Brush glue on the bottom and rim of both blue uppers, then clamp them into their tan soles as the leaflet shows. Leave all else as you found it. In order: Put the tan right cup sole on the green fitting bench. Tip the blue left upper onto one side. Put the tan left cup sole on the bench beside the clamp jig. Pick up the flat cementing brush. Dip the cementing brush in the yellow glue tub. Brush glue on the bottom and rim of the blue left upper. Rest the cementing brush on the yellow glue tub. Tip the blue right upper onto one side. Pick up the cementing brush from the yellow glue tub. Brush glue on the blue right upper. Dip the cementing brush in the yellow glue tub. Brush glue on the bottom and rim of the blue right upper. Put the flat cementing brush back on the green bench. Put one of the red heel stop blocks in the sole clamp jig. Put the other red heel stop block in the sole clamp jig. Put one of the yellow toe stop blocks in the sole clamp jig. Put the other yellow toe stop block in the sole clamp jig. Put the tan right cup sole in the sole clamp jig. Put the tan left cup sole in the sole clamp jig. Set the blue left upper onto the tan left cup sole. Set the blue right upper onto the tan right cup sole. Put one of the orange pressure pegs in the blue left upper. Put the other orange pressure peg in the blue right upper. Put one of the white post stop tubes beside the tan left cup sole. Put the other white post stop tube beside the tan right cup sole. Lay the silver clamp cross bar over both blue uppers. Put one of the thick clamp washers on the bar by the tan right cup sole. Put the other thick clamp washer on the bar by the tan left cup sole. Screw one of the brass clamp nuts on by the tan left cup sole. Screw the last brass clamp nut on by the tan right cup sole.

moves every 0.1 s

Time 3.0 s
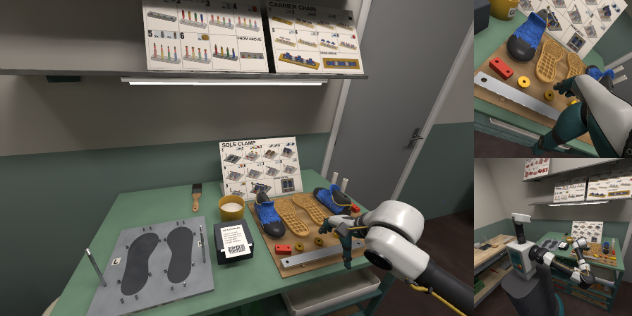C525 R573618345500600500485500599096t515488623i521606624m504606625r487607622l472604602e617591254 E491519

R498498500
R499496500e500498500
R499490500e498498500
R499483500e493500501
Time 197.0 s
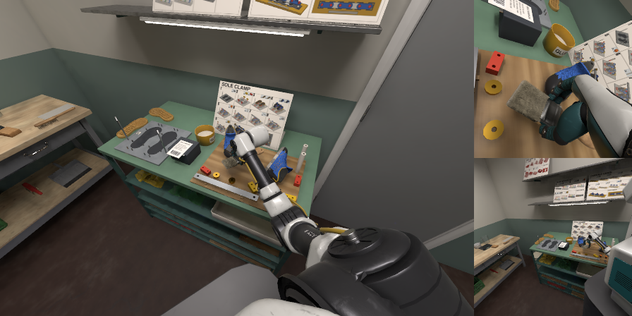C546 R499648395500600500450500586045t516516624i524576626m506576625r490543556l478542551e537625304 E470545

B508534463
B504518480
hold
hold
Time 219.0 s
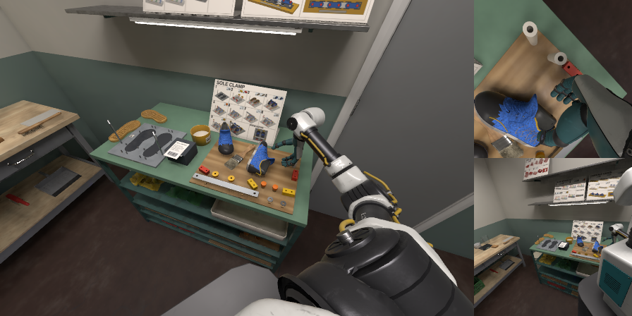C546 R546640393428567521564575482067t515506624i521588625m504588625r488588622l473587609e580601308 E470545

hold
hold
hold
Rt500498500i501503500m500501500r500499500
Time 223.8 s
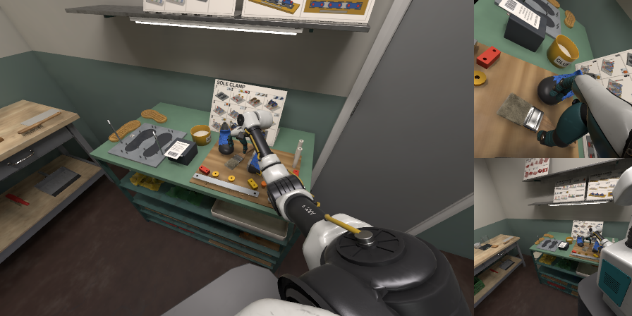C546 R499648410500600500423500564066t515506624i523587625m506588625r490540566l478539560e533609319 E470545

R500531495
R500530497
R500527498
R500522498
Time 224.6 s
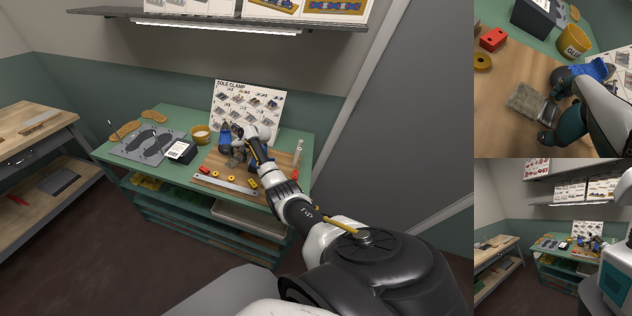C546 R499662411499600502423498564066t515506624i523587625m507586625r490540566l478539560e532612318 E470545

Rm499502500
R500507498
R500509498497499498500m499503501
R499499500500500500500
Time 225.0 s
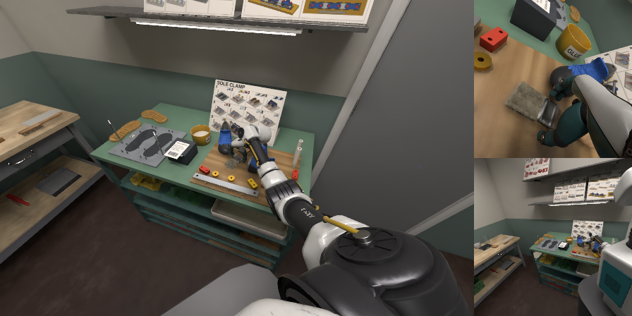C546 R499662411498600502423497564066t515506624i523587625m507587625r490540566l478539560e532612318 E470545

hold
Rm499503501
hold
hold
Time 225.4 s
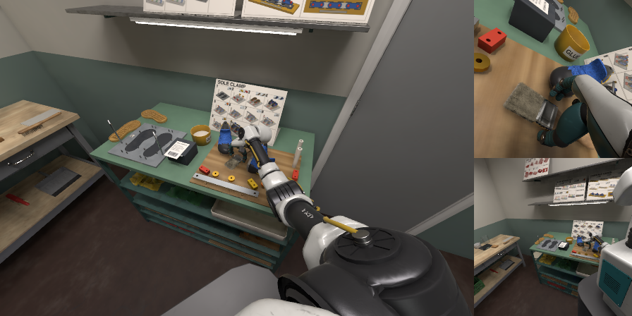C546 R499661411497600503423496564066t515506624i523587625m506588626r490540566l478539560e532612317 E470545

Rm499502500
Rt500502500i500499500m500501500
Rt500506500i500495500m500495499
Ri500495500
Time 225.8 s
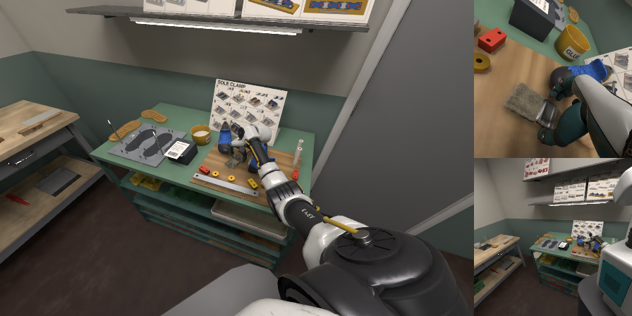C546 R499662410498600503423496564061t515509624i523584625m506586625r490540566l478539560e532612317 E470545

Rt500505500i500495500m500495500
Rt500504500i500495500m500495500
Rt500504500i500495500m500495500
Rt500504500i500495500m500495500
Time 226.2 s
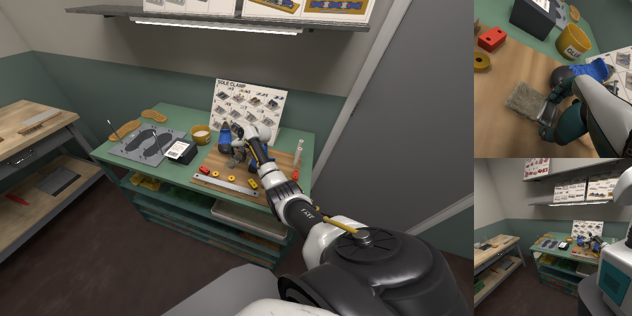C546 R499662410498600502423497564049t515514624i523578625m506579625r490540566l478539560e532612317 E470545

Rt500504500i500495500m500495500
Rt500499500i500495500m500495500
Ri500501500m500498500
Rt500508499i500498499m500498499r500501499l501500499
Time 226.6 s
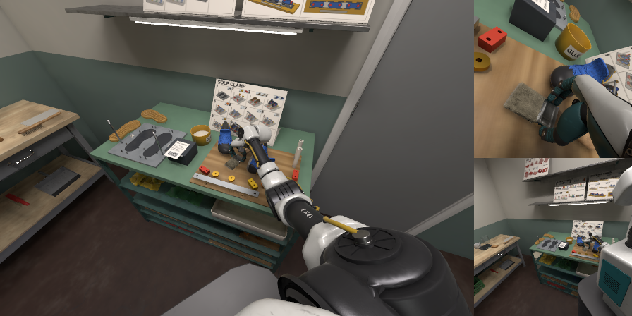C546 R499662410498600502423497564048t515513624i524576625m506575625r490540566l478539560e532612317 E470545

Rt501510499r500501498l501500498
Ri500496499m500498499r500500497
Ri500496500m500497499r500500498l500500498
Rr500500498
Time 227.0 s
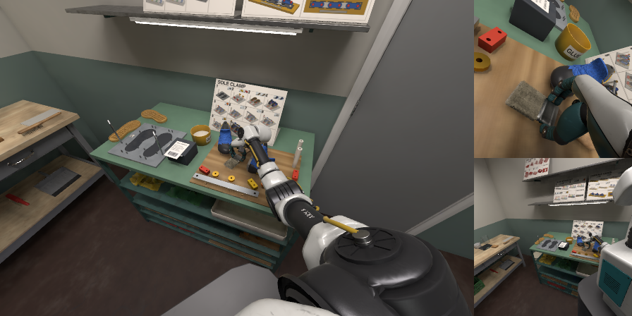C546 R499662410498600502423497564043t515517624i524575625m506575625r490540564l479539557e532612317 E470545

Rm500496500
Rt500507499
hold
hold
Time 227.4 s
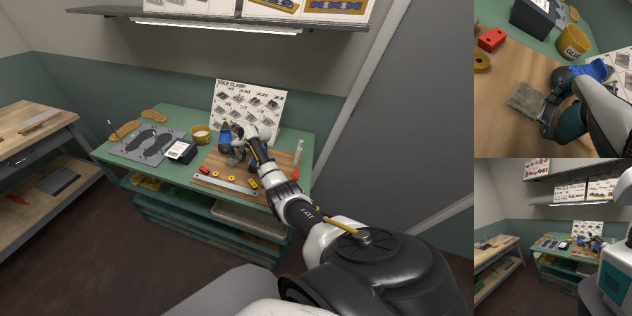C546 R499662410498600502423497564042t515517624i524574625m506575625r490540563l479539557e532612317 E470545

hold
hold
hold
hold
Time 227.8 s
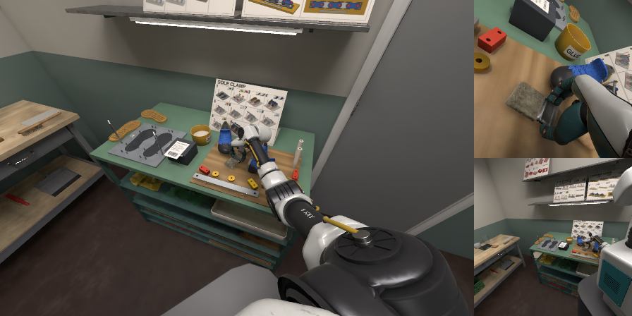C546 R499662410498600502423497564042t515517624i524574625m506575625r490540563l479539557e532612317 E470545

hold
hold
R500486499500500499500
R502472501502500498500
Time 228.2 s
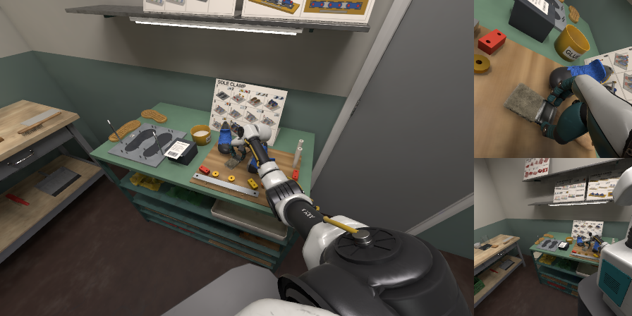C546 R499658410499600503423497564035t515522623i524572625m506572625r490540563l479539557e532612317 E470545

R509463510509500493500t500506500i500496500m500496500
R516463517515500486500t500505500i500496500m500496500l500501499
R499499497500500500500t499501501r500500503l500500503
Rt499501501i500497500m500496500
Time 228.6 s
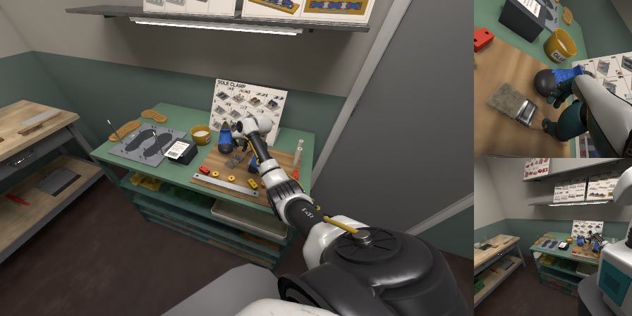C546 R501653412504600508423498564027t515526624i524568625m506568625r490540564l478539558e533612317 E470545

Rt500501501i500497501m500496501r500500503
R499497500500500501500t500503500i500497500m500496500
Rt500504500i500496500m500495500
Rt500504500i500495500m500495500
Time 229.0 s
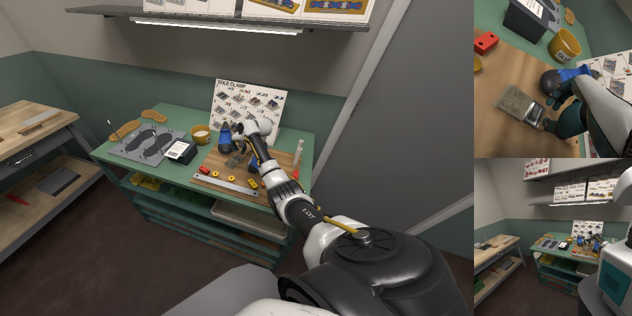C546 R500653412502600507423497564019t515529624i524564625m506563625r490540566l478539560e533612317 E470545

Rt500504500m500496500
Rt500504500i500495500m500495500
Rt500504500i500495500m500495500
Rt500504500i500495500m500495500
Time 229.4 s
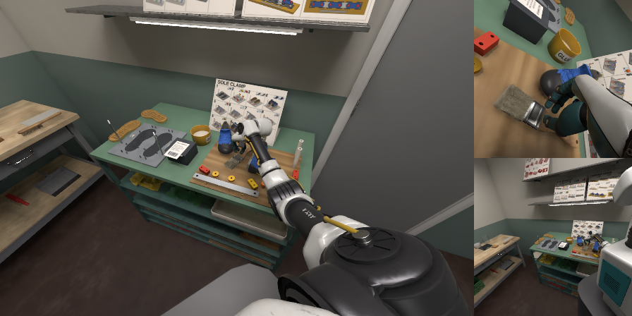C546 R500653412502600507423497564008t515534624i524558626m506557625r490540566l478539560e533612317 E470545

Rt500504500i500495500m500495500
Rt500504500i500494500m500495500
Rt500502500i500496500m500498500
Rt500487500i500516500m500515499
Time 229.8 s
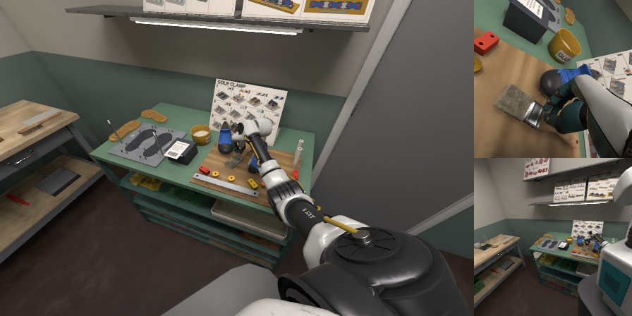C546 R500653412502600507423497564000t515538624i524553626m506552625r490540566l478539560e533612317 E470545

Rt500474500i501526500m500530500
Rt500473500i501529500m500526500
Ri500518499m500519500
hold
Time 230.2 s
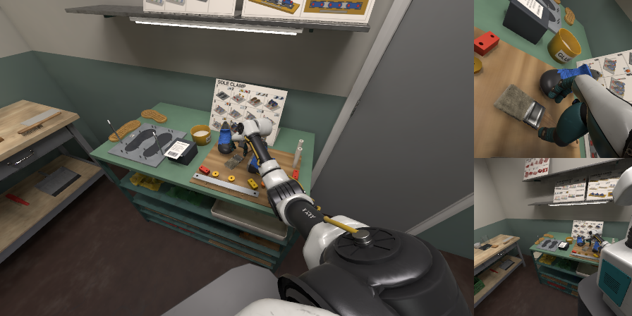C546 R500653412502600507423497564058t515510625i524583626m506583625r490540566l478539560e533612317 E470545

hold
hold
hold
R499502496498501501500
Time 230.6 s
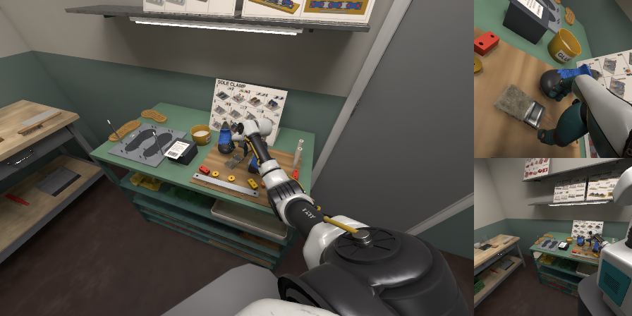C546 R500653412502600507423497564061t515509624i524585625m506585625r490540566l478539560e533612317 E470545

R497509492495502502500
R497513491494502502500
R498513493496501501500
R499511496498501501500
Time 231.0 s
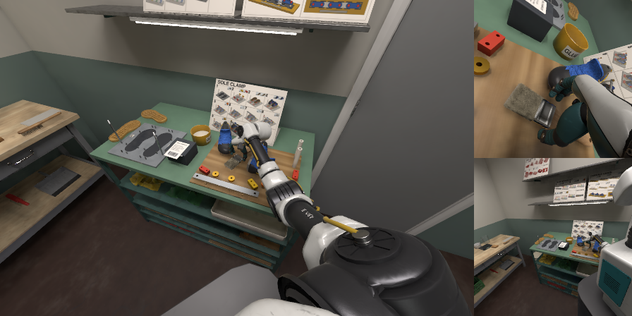C546 R500659409500600500425500566061t515509624i524585625m506585625r490540566l478539560e532612316 E470545

R499511497
R499508498
hold
hold
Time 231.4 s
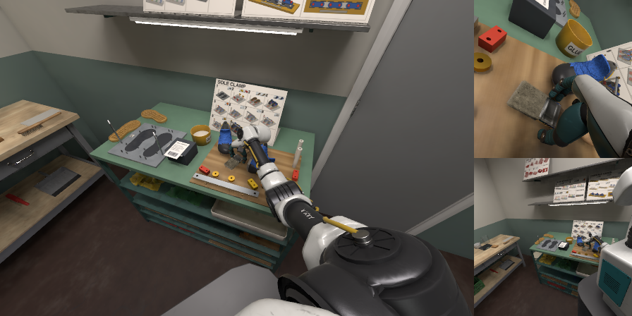C546 R499662409499600500425500566061t515509624i524585625m506585625r490540566l478539560e532613316 E470545

hold
hold
Rt500501500i500499500m500499500
Rt500509500i499495500m500496500r500500499l501500499
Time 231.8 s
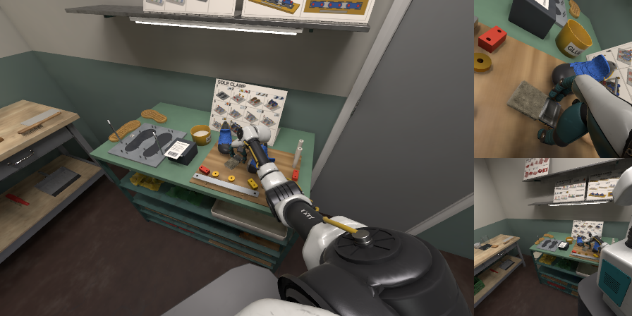C546 R499662409499600500425500566060t515509624i524584625m506585625r490540566l478539560e532613316 E470545

R500497498t500504500i500497500r500499500l501500500
Rt500511499i499494500m500495499r500500499l500500499
R500498499t500499500i500499500m500499500r500500501l500500501
R500500499
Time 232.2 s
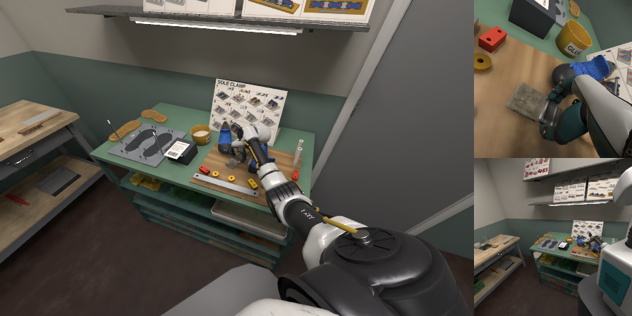C546 R499662409499600500425500566049t515516624i524580625m506581625r490540566l479539560e532613316 E470545

R500502499t500495500i500502500
Ri500501500
Rt500499500
hold
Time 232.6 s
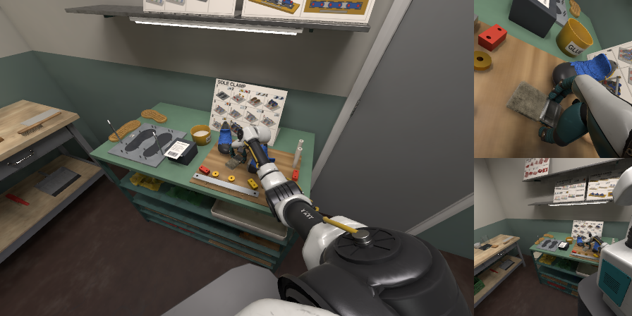C546 R499663409499600500425500566054t515512624i524581625m506581625r490540567l479539560e532613316 E470545

hold
hold
R499500498
R499502498
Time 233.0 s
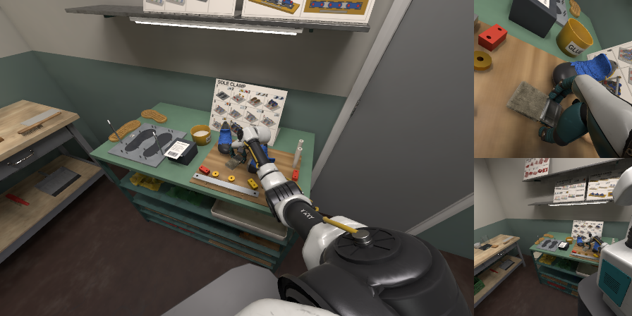C546 R499664409499600500425500566054t515512624i524581625m506581625r490540567l479539560e532613316 E470545

R500503498
R500502499
R500498499
hold
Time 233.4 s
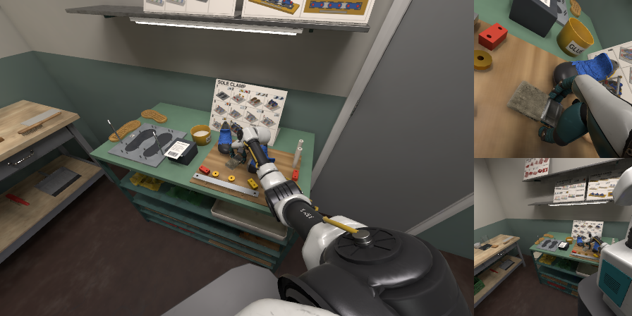C546 R499664409499600500425500566054t515512624i524581625m506581625r490540567l479539560e531612317 E470545

hold
hold
hold
hold
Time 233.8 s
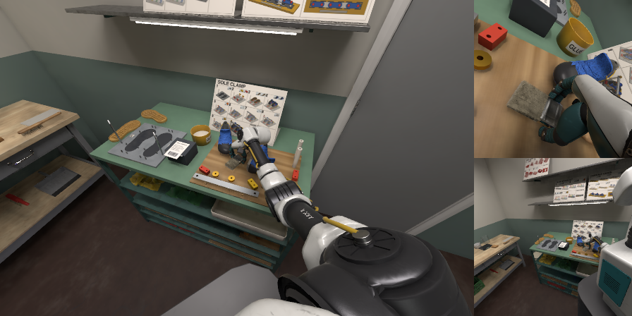C546 R499664409499600500425500566054t515512624i524581625m506581625r490540567l479539560e532613316 E470545

Rt500505500i500495500m500495500
hold
Ri500495500m500495500
Rt499500500i500501500m501500500
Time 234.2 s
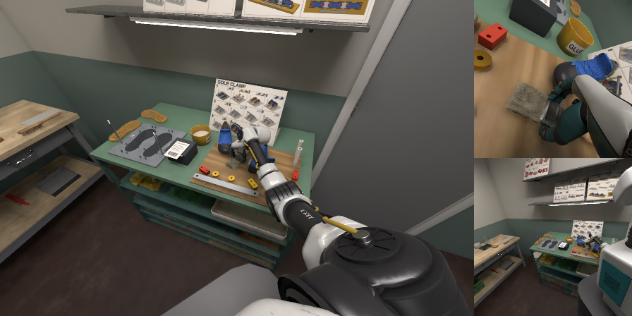C546 R499664409499600500425500566049t515514625i524577625m506578625r490540567l479539560e532613316 E470545

Rt500511499i500496500m500495499r500500498l500500498
Rt501522496i499490499m500490498r500500497
Rt502532492i499485497m499485496l501500497
Rt502530493r500500497l501501497
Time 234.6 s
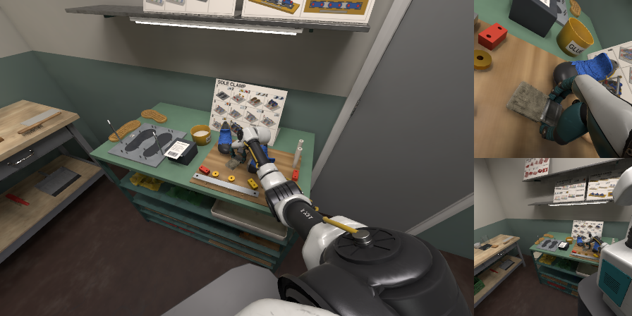C546 R499664409499600500425500566045t515517624i524576625m506577625r490540564l479539558e532613316 E470545

Rt503531492i499483496m499483495r500500497
Rr500500497l501500498
Ri498484497r500500497l500500498
hold
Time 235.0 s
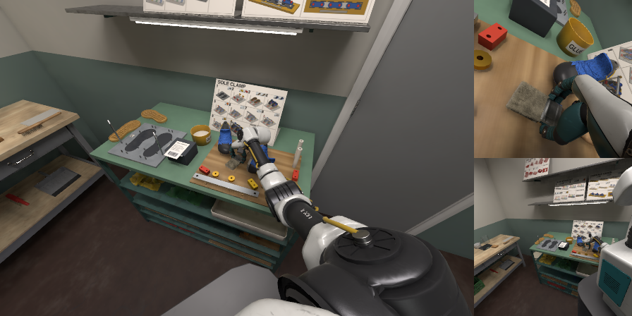C546 R499664409499600500425500566045t515516624i524576625m506577625r490540560l479540555e532613316 E470545

Rr500501497l500500498
hold
Rr500501498l500501498
hold
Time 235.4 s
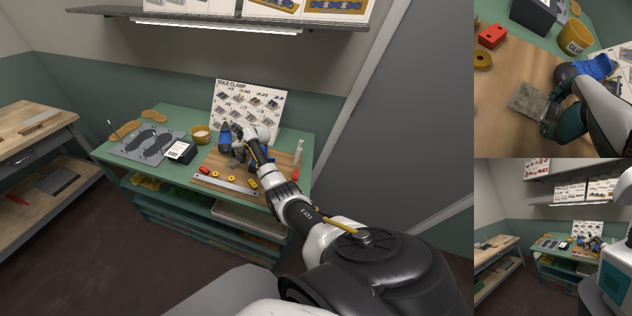C546 R499664409499600500425500566045t515517624i523576625m506577625r490541558l479540552e531613316 E470545

hold
R500485498r499501499l500501499
R500471500502499498500
R501460505509496494500
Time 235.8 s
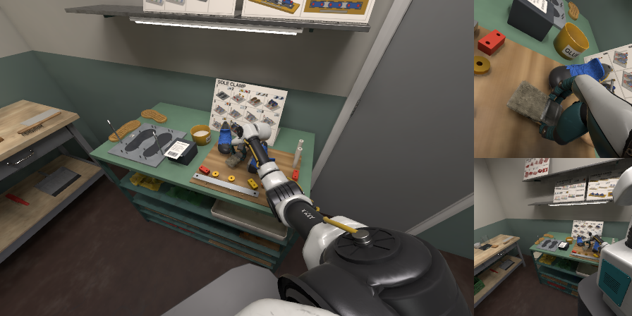C546 R500657410501600502424500565045t516516624i523576625m506577625r490542557l478542551e532613316 E470545

R500458510515494490500t502531492r500501499
R497458515522493487500
R493460519526492486500
R492465519526493487500
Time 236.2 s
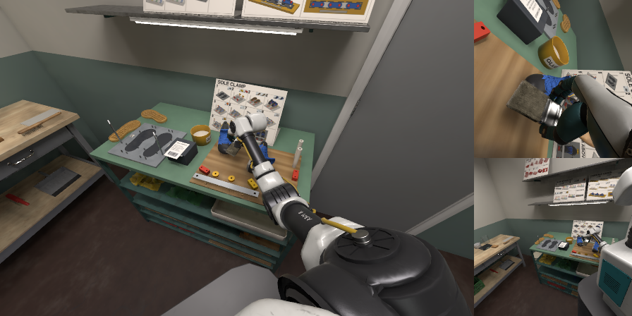C546 R499641418517592534417494556045t516516624i523576625m506577625r490542556l478542551e530614315 E470545

R493468517523494489500
R496476511517495492500
R497483507512497494500
R498491503507498497500
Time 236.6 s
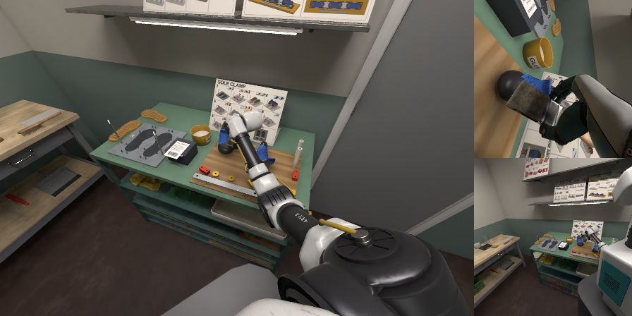C546 R497632424524580554414492550045t516516624i523576625m506577625r490542556l478542551e526615314 E470545

hold
hold
Rt501531492i499484497m500485496r500501500
hold
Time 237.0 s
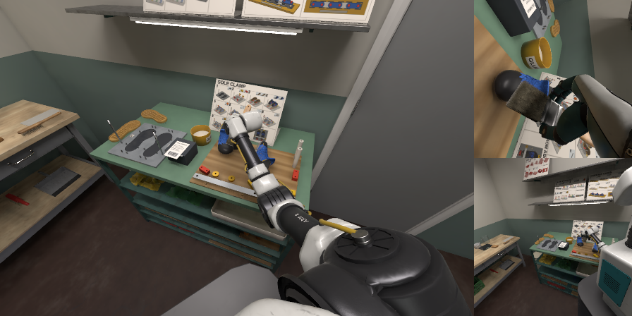C546 R497632424523580556413491549045t516516624i523576625m506577625r490543556l478542551e526615313 E470545

B503500503
B510498511
B521497522
B530496532
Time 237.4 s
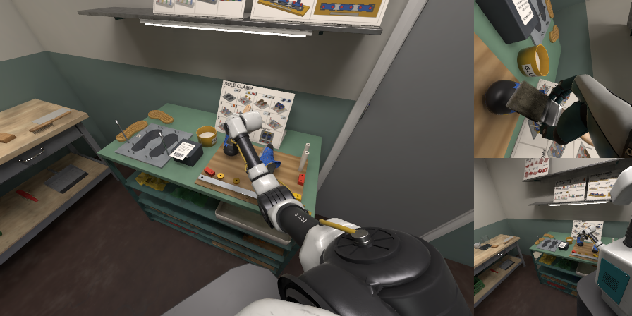C545 R497631425523579556413491549045t515516624i523576625m506577625r490543556l478542551e527615314 E470545

B536495538
B538494540
B536495537
B529496531
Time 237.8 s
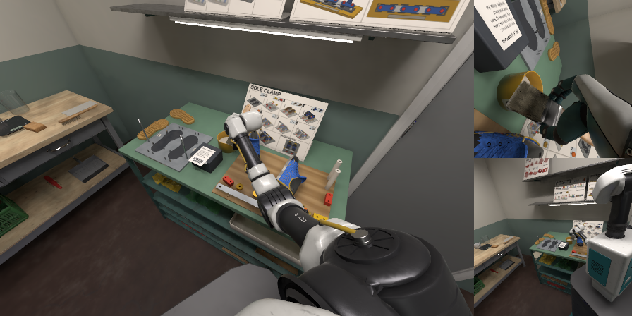C546 R497633424524580555413492549045t515516624i524576625m506577625r490543556l478542551e528615310 E470545

B519497521
B509499510
hold
hold
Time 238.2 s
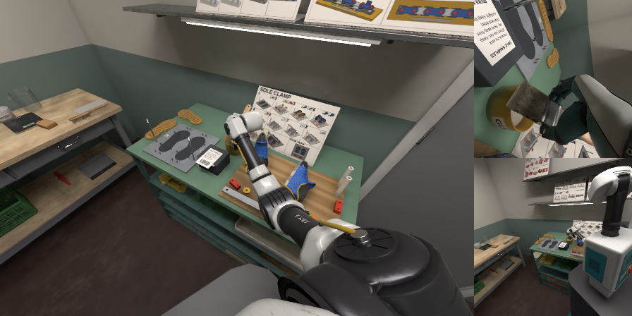C546 R498631423523580556413491549045t515516624i524576625m506577625r490543556l478542551e527616312 E470545

hold
hold
hold
hold
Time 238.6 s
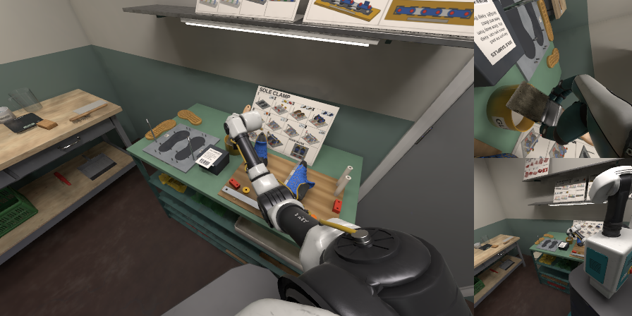C546 R497632424523580555413491549045t515516624i524576625m506577625r490543556l478542551e526615313 E470545

hold
hold
hold
hold
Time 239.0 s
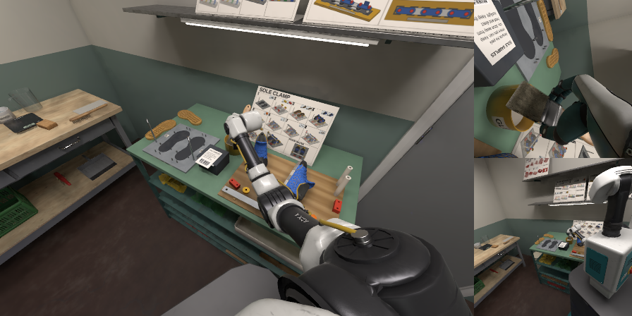C546 R497632424523580556413491549045t515516624i524576625m506577625r490543556l478542551e526615313 E470545

R499496504503498498500
R499493509506495496500
R499490515509492493500
R500489519511490491500
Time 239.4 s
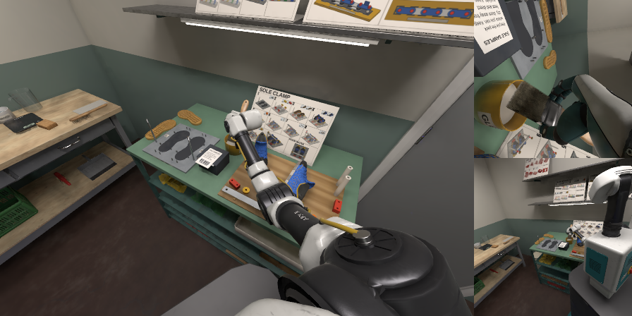C546 R497629430524572565409494541045t515516624i524576625m506577625r490543556l478542551e526613315 E470545

R500489521512490491500
R500489520511490492500
R499490515509492493500
R499492510507494495500
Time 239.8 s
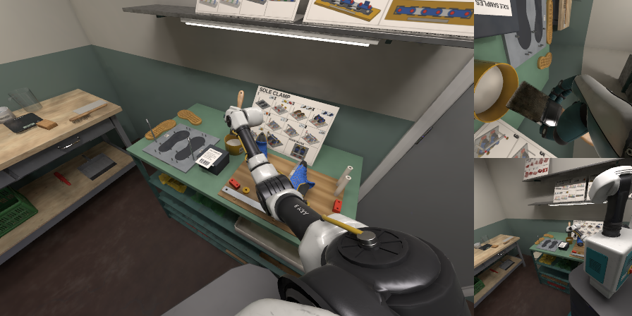C546 R497625438522560577404499528045t515516624i524576625m506577625r490543556l478542551e525609319 E470545

R499495504504497497500
hold
hold
hold
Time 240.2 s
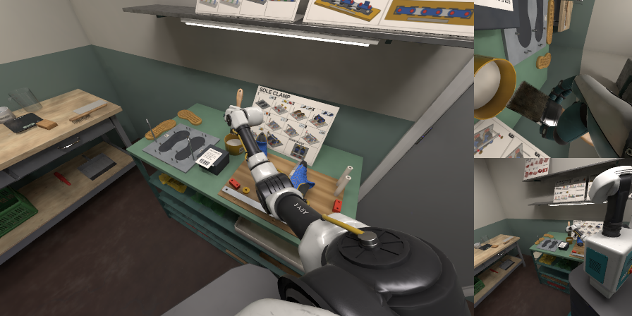C546 R497625439522558579404500527045t515516624i524576625m506577625r490543556l478542551e525608320 E470545

R499510497500500501500
R498521496499500501500
R498528496498501501500
R498526496
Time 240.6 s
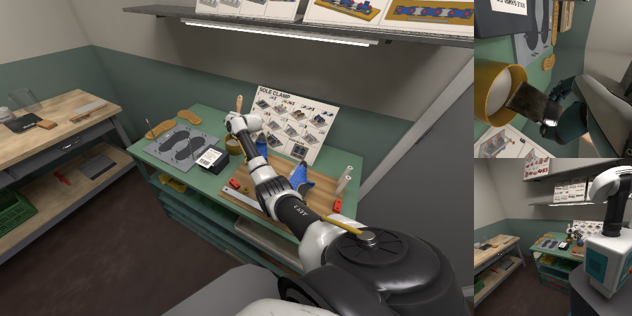C546 R497634438522559577404499527045t515516624i524576625m506577625r490543556l478542551e524609318 E470545

R498526495499500501500
R499522495
R499520495
R499517496
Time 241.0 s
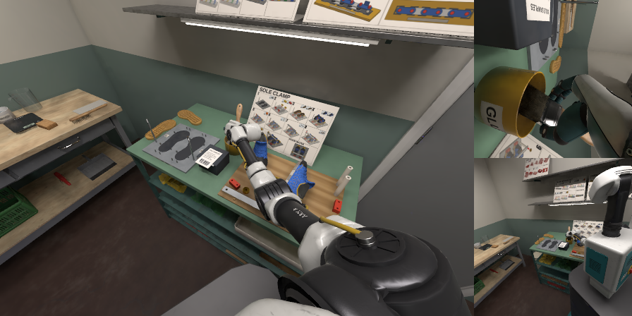C546 R496645437521560577404499527045t515516624i524576625m506577625r490543556l478542551e524611317 E470545

R500510499
R501502502
R501497504
R501497504
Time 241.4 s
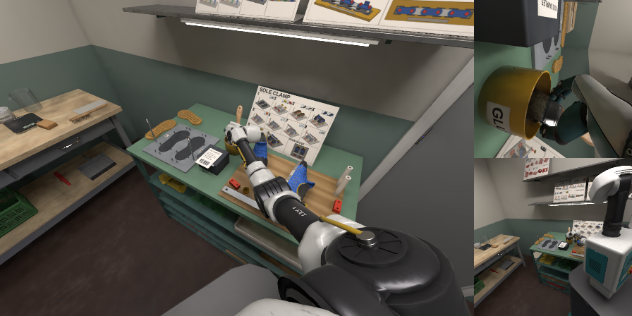C546 R497647439521560577404499527045t515516624i524576625m506577625r490543556l478542551e523610318 E470545

hold
hold
hold
R500490498
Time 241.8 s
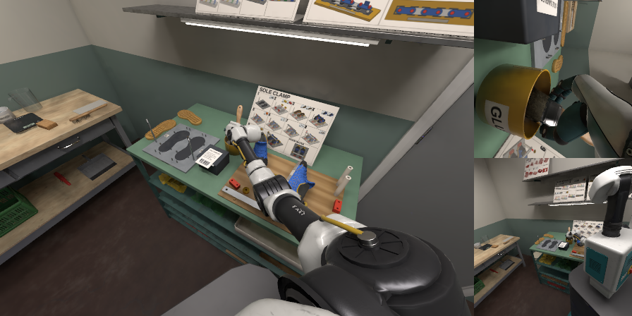C546 R497646439521560577404499527045t515516624i524576625m506577625r490543556l478542551e523609319 E470545

R500482498
R500477498
R499475498t502531492m500484495
R499471499
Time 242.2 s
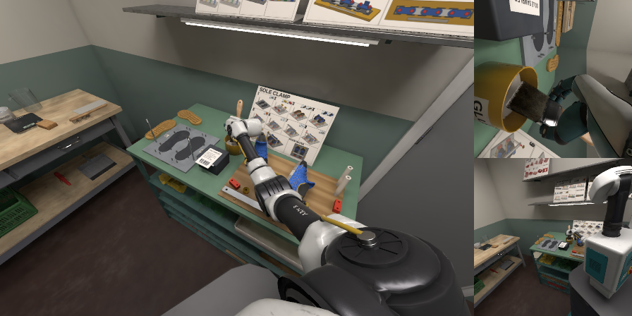C546 R497638439521560577404499527045t515516624i524576625m506577625r490543556l478542551e524609318 E470545

R501467498
R507468494499498502500
R515474487497495503500
R527491474494488502500
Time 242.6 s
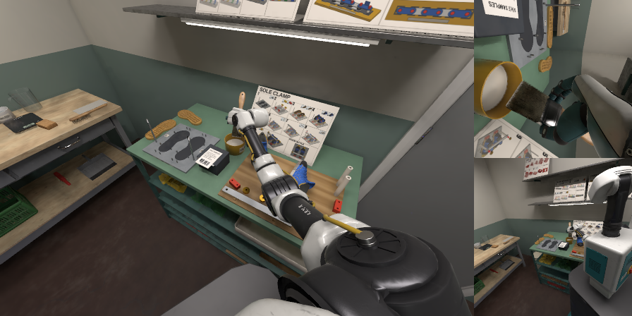C546 R501627436516563576403497522045t515516624i524576625m506577625r490543556l478542551e529609319 E470545

R534506462492482501500
R529510456488478502500
R520505456485477502500
R518500458486477501500
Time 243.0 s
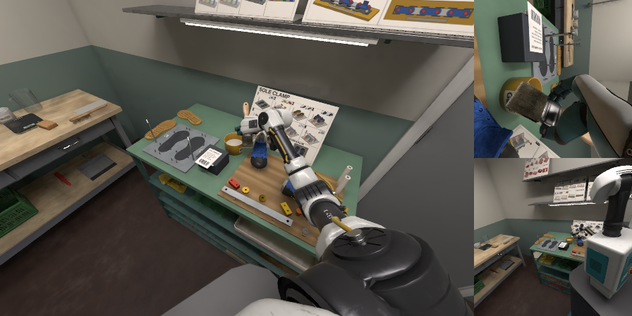C546 R510631418493575566400497493045t515516624i524576625m507577625r490543556l478542551e552611315 E470545

R520499460489478499500
R521502468493483497500
R520505477496488497500
R512504487498493498500
